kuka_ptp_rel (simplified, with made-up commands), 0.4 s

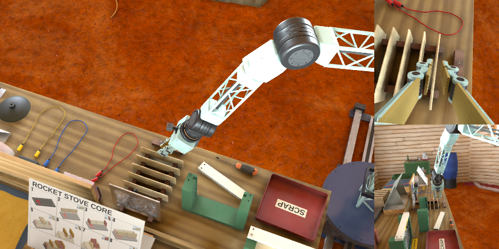R joints -28 69 81 102 -14 -78, 992 415 109, 50 0 -87, 0 -100 0, 20. Torso joints 334. Base. Camera 539 1312 1822, 20 -51 -84, -93 -36 0

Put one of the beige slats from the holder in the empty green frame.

PTP_REL {A1 -0.01, A2 0.58, A3 -0.45, A4 -0.27, A5 0.01, A6 0.29}
